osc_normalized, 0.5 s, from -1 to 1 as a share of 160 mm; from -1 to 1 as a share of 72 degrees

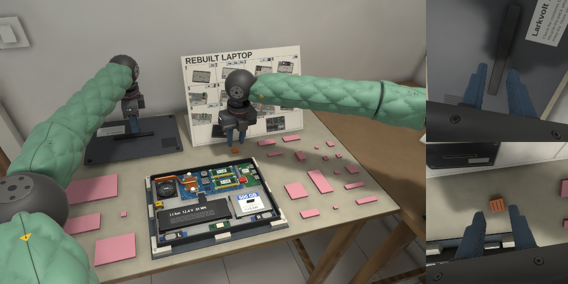R 912 6 48, 0 0 -100, 8 -100 0, 31. L 1059 323 59, 1 3 -100, 100 -1 1, 26. Camera 286 254 635, 72 -20 -66, -26 -97 1

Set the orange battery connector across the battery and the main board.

[0.008, -0.012, -0.184, 0.003, 0.006, 0.008, 0.44, 0.003, -0.002, -0.004, 0.000, 0.000, 0.000, 0.52]
